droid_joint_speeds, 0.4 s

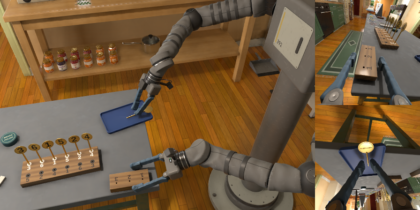R joints 70 25 -83 83 -152 77 24, 689 -70 855, 49 12 -86, -30 95 -3, 18. L joints 47 44 -73 90 -3 -49 -79, 735 260 851, 94 -2 -34, -2 -100 0, 74. Camera 740 779 1693, -12 -71 -69, -98 18 -2

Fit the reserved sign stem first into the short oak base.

[0.01, -0.01, -0.09, -0.03, 0.04, -0.09, 0.13, 0.85, -0.02, -0.02, 0.00, -0.03, -0.04, 0.02, 0.02, 0.40]
